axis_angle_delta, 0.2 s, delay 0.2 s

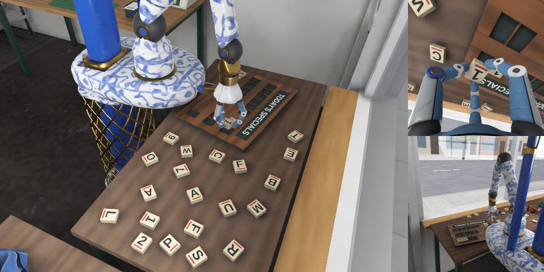R 380 -70 69, 6 -11 -99, 29 95 -9, 39, tips 0 -23 145, 27 12 146, -27 12 146. Base. Camera 658 -837 777, -31 65 -69, 90 43 0

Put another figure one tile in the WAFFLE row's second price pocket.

position: -0.4 0.9 -0.2; rotation: 0.00 0.00 1.00 5.0; gripper: 2.4; thumb: 0.0 0.0 0.0; index: -0.9 -0.2 -0.2; middle: 0.9 -0.2 -0.2
base: 0.0 0.0 0.0
